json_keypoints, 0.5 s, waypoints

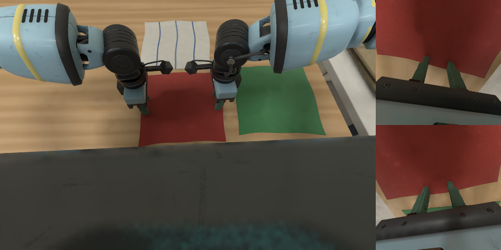R 456 -110 842, 0 -1 -100, 100 4 0, 40. L 449 115 844, 1 0 -100, -100 -4 -1, 40. Base. Head -3 66. Camera 168 -3 1302, 41 -2 -91, -5 -100 0
{"right": {"points": [455.5, -108.7, 961.8, 426.3, -111.5, 841.7, 485.8, -109.0, 841.9]}, "left": {"points": [448.8, 115.7, 964.2, 419.6, 114.1, 844.1, 479.3, 116.3, 844.4]}, "base": [0.0, 0.0, 0.000], "head": [-0.050, 1.149]}

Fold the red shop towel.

{"right": {"points": [454.5, -110.0, 953.3, 425.5, -112.7, 833.1, 485.0, -110.3, 833.4]}, "left": {"points": [448.1, 114.7, 956.3, 419.1, 113.1, 836.1, 478.8, 115.3, 836.5]}, "base": [0.0, 0.1, 0.000]}
